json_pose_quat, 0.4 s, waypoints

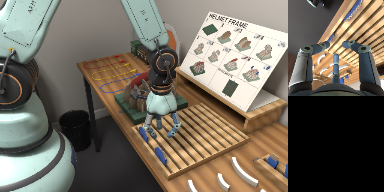R 347 -108 93, 0 -3 -100, 99 14 0, 38, tips 0 -27 146, 24 14 146, -23 14 147. Base. Camera 34 -594 587, 39 75 -53, 88 -47 -1
{"arm": {"position": [0.347, -0.108, 0.093], "rotation": [0.012, 0.657, 0.753, -0.012], "gripper": 0.038, "thumb": [0.000, -0.027, 0.146], "index": [0.024, 0.014, 0.146], "middle": [-0.023, 0.014, 0.147]}, "base": [0.000, 0.000, 0.000]}

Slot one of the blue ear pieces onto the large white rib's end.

{"arm": {"position": [0.336, -0.133, 0.066], "rotation": [-0.001, 0.703, 0.711, 0.002], "index": [0.024, 0.013, 0.146]}}
